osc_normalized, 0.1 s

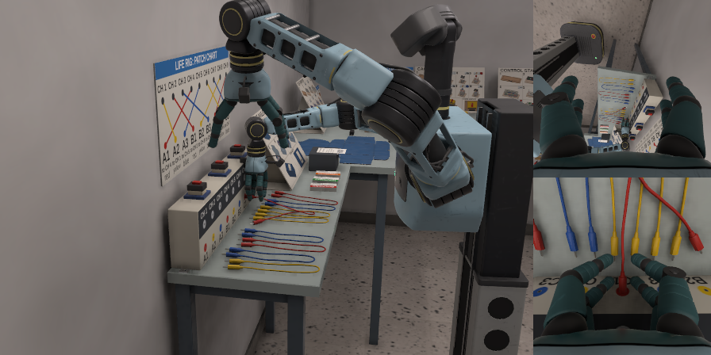R 517 -420 53, 0 0 -100, 10 100 0, 22, tips 19 -19 131, 19 19 131, -19 20 132, -19 -19 131. L 438 273 404, 2 -21 -98, 100 7 0, 112, tips 19 66 131, 19 -66 131, -19 -66 131, -19 66 131. Base. Camera 289 1290 638, 11 -95 -29, -99 -11 -1

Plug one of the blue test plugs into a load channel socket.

[-0.046, -0.029, 0.034, 0.000, 0.000, 0.000, 0.62, 0.000, 0.000, 0.000, 0.000, 0.000, 0.000, 0.000, 0.000, 0.000, 0.000, 0.000, 0.000, 0.000, 0.000, 0.000, 0.000, 0.000, 0.000, -1.00, 0.000, 0.000, 0.000, 0.000, 0.000, 0.000, 0.000, 0.000, 0.000, 0.000, 0.000, 0.000, 0.000, 0.000, 0.000]
